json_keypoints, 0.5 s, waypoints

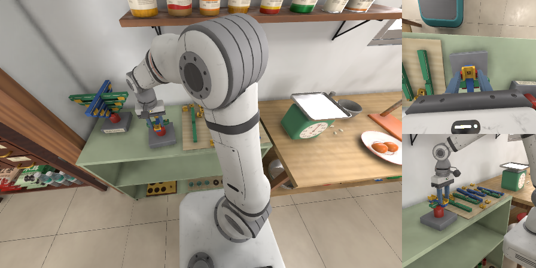R 449 304 141, 1 0 -100, -14 99 0, 39. Base. Camera -1 142 610, 62 -7 -78, -11 -99 0
{"arm": {"points": [448.2, 303.1, 260.7, 453.4, 274.3, 140.6, 445.3, 332.8, 140.8]}, "base": [0.0, 0.0, 0.000]}

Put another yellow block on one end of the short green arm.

{"arm": {"points": [417.7, 240.5, 318.7, 417.3, 203.9, 198.6, 421.1, 277.8, 198.8]}}
